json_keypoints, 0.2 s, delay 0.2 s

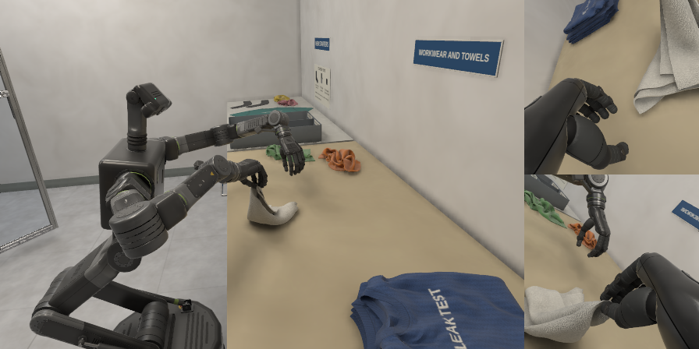R 451 -129 992, 35 35 -87, 62 61 50, 0, tips 15 40 124, 22 52 126, 3 52 125, -12 47 122, -28 49 109. L 613 107 933, 2 -8 -100, -25 96 -9, 43, tips 15 -18 124, 21 -76 125, 4 -76 125, -12 -77 122, -27 -79 109. Base. Camera 371 -1199 1458, 9 92 -37, 99 -12 -6
{"right": {"points": [409.1, -171.1, 1096.4, 445.3, -134.9, 987.4, 457.6, -122.7, 997.4], "thumb": [14.5, 39.5, 124.4], "index": [21.5, 52.1, 126.1], "middle": [3.3, 52.1, 125.2], "ring": [-12.3, 47.1, 121.9], "little": [-27.7, 48.8, 108.7]}, "left": {"points": [609.8, 117.1, 1052.5, 604.6, 137.9, 930.3, 620.5, 76.7, 935.7], "thumb": [14.9, -17.9, 124.2], "index": [21.4, -76.4, 125.4], "middle": [4.2, -76.4, 125.0], "ring": [-12.3, -76.9, 121.8], "little": [-27.3, -79.0, 109.0]}, "base": [0.0, 0.0, 0.000]}

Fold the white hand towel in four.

{"right": {"points": [409.0, -171.3, 1096.4, 445.0, -135.1, 987.3, 457.6, -122.8, 997.5], "thumb": [19.6, 75.6, 105.4], "index": [19.0, 29.7, 115.1], "middle": [4.7, 41.9, 120.3], "ring": [-12.3, 47.3, 121.7], "little": [-27.6, 48.7, 108.7]}, "left": {"points": [607.8, 104.5, 1039.0, 596.7, 126.7, 916.7, 626.0, 65.1, 922.0], "thumb": [14.9, -14.9, 124.2], "index": [21.4, -78.4, 125.4], "middle": [4.2, -78.4, 125.0], "ring": [-12.3, -78.9, 121.8], "little": [-27.3, -81.0, 109.0]}, "base": [0.0, 0.0, 0.001]}
